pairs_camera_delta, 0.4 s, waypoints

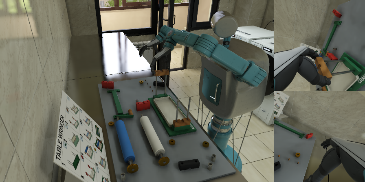R 95 -257 1502, -9 96 27, -99 -6 -9, 96, tips 15 -21 118, 21 115 119, 5 115 120. L 147 -119 1196, 15 99 0, 97 -14 22, 78, tips 15 -3 124, 21 -95 125, 4 -96 126. Base. Camera 713, -2 -87 -50

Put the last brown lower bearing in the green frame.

R: position x=+0 y=+0 z=+0 thumb thumb_x=+0 thumb_y=+0 thumb_z=+0 index index_x=+0 index_y=+0 index_z=+0 middle middle_x=+0 middle_y=+0 middle_z=+0 | L: position x=+1 y=+74 z=+42 rotation rx=+0.0 ry=+0.0 rz=+0.1 grip=-15 thumb thumb_x=+2 thumb_y=-36 thumb_z=-4 index index_x=-1 index_y=+26 index_z=+0 middle middle_x=+0 middle_y=+13 middle_z=+0
